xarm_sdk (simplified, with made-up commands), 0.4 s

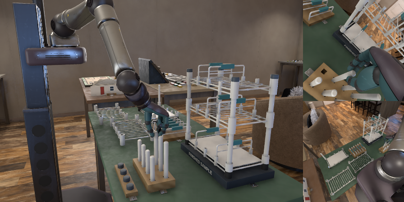R 361 -499 159, 0 0 -100, 98 19 0, 11, tips 15 33 125, 24 58 126, 6 60 126, -10 40 66, -22 39 59. Base. Camera 83 -1282 481, 31 92 -23, 95 -32 -1
arm.set_servo_cartesian([361.2, -499.5, 158.7, -179.8, 0.2, 101.0])
arm.set_gripper_position(101)
arm.move_thumb(15.0, 32.5, 124.5)
arm.move_index(23.9, 58.3, 125.8)
arm.move_middle(6.0, 59.7, 125.8)
arm.move_ring(-10.0, 40.5, 66.1)
arm.move_little(-21.6, 39.2, 59.2)
base.move(0.0, 0.0, 0.0)

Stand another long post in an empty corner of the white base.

arm.set_servo_cartesian([360.3, -499.0, 155.2, -179.8, 0.1, 101.0])
arm.set_gripper_position(0)
arm.move_thumb(15.9, 41.5, 122.1)
arm.move_index(23.4, 53.1, 124.4)
arm.move_middle(6.0, 55.4, 124.3)
arm.move_ring(-9.9, 40.4, 64.1)
arm.move_little(-20.6, 39.2, 58.2)
base.move(-0.1, -0.1, 0.0)
